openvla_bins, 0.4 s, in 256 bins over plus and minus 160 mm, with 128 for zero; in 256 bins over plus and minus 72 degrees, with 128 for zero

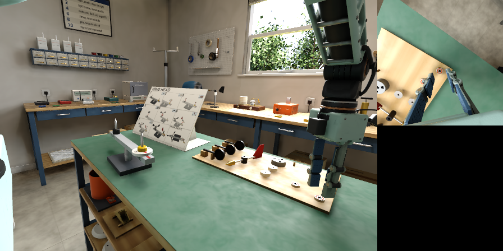R 332 145 452, -3 97 23, 3 23 -97, 38. Base. Camera 294, 2 -97 -23

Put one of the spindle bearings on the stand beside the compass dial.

132 145 132 128 128 128 70 128 128 128
